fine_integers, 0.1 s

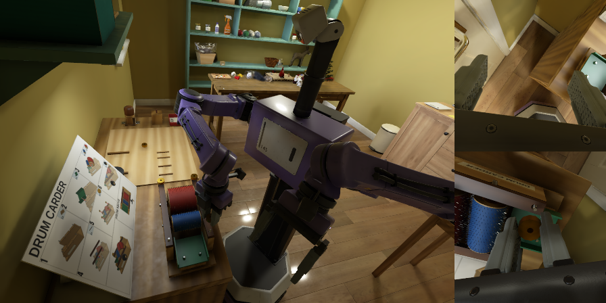R 471 51 159, 0 0 -100, -14 99 0, 26. L 489 270 295, 50 1 -87, 3 -100 0, 94. Base. Camera 754 355 698, -58 -57 -58, -76 64 13
47133,5064,15927,-2280,31330,-38,2572,48950,27036,29484,-30291,-465,-8086,9400,0,0,0

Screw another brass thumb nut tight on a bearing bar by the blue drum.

47163,5863,13212,-3002,31266,-36,1749,48945,26964,29503,-30302,-464,-8092,9400,2,1,-1
